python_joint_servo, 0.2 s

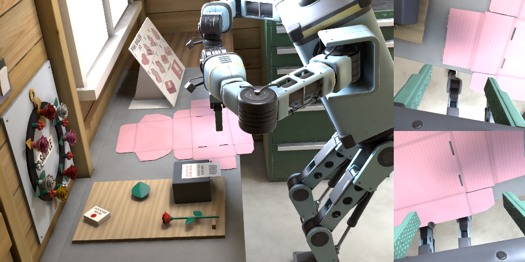R joints 113 46 -85 122 90 -93 76, 413 -178 162, 0 0 -100, 0 -100 0, 110. L joints 110 45 -82 123 89 -95 77, 412 172 163, 1 -1 -100, 0 -100 1, 70. Torso joints 425. Base. Camera 412 1600 920, 4 -87 -48, -100 0 -8
right.servo_j([1.965, 0.796, -1.492, 2.130, 1.578, -1.631, 1.330])
right.gripper.move(0.110)
left.servo_j([1.922, 0.785, -1.440, 2.144, 1.554, -1.654, 1.352])
left.gripper.move(0.070)
torso.move(0.425)
base.move(0.000, 0.000, 0.000)

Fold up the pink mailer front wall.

right.servo_j([1.966, 0.793, -1.492, 2.130, 1.578, -1.632, 1.333])
left.servo_j([1.922, 0.789, -1.439, 2.146, 1.553, -1.653, 1.349])
base.move(0.005, -0.025, 0.009)
